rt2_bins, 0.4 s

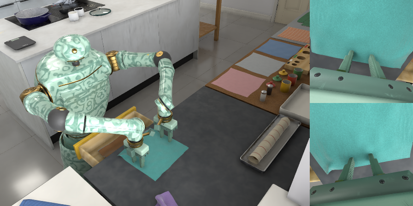R 631 -61 794, 0 -1 -100, 100 6 0, 38. L 620 140 794, 0 0 -100, -100 -7 0, 40. Base. Camera 1297 -563 1734, -58 55 -60, 72 69 -6

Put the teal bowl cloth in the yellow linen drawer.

0 128 128 128 128 127 130 185 128 128 128 128 128 128 184 128 128 128
